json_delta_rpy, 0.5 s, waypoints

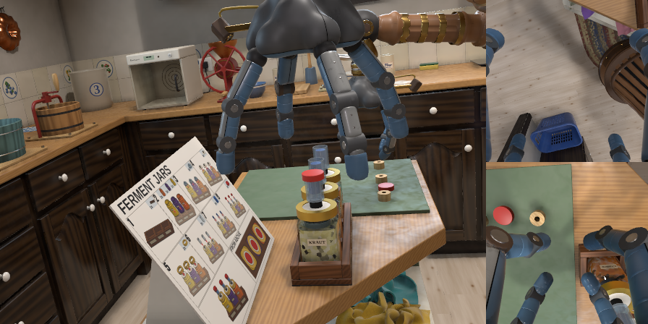R 387 -318 164, 1 1 -100, 96 27 1, 66, tips 0 -42 179, 42 0 179, 0 43 179, -42 0 179. L 711 192 345, 0 0 -100, 0 -100 0, 195, tips 0 110 179, 110 0 179, 0 -110 179, -110 0 179. Base. Camera 912 736 491, -19 -94 -26, -96 24 -14

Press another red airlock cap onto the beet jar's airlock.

{"right": {"position": {"x": -89.2, "y": -106.2, "z": -100.0}, "rotation": {"roll": -0.2, "pitch": 0.3, "yaw": 1.9}, "thumb": {"thumb_x": 0.0, "thumb_y": -0.1, "thumb_z": -0.1}, "index": {"index_x": 0.1, "index_y": 0.0, "index_z": -0.1}, "middle": {"middle_x": 0.0, "middle_y": -0.2, "middle_z": 0.0}, "ring": {"ring_x": -0.1, "ring_y": 0.0, "ring_z": -0.1}}, "left": {"position": {"x": 0.2, "y": -0.2, "z": -0.1}, "rotation": {"roll": 0.0, "pitch": -0.1, "yaw": 0.0}}, "base": {"forward": -0.1, "left": 0.0, "turn_left": 0.0}}
